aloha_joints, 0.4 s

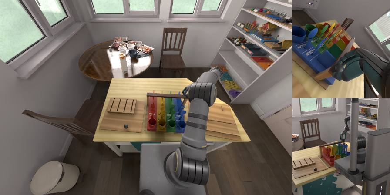R joints 10 52 -33 67 -125 -94 46, 499 -142 172, -1 0 -100, 4 100 0, 23, tips 12 21 105, 18 57 105, 3 57 105. Torso joints 585. Base. Head 0 52. Camera 16 158 751, 62 0 -78, 0 -100 0
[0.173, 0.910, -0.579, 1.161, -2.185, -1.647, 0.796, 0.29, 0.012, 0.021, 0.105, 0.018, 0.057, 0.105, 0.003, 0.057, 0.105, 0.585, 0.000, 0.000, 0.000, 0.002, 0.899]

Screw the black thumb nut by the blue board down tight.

[-0.063, 0.582, -0.726, 1.768, -1.906, -1.007, 1.300, 0.11, 0.013, 0.026, 0.104, 0.018, 0.054, 0.105, 0.003, 0.056, 0.104, 0.585, 0.000, 0.000, 0.000, 0.001, 0.899]
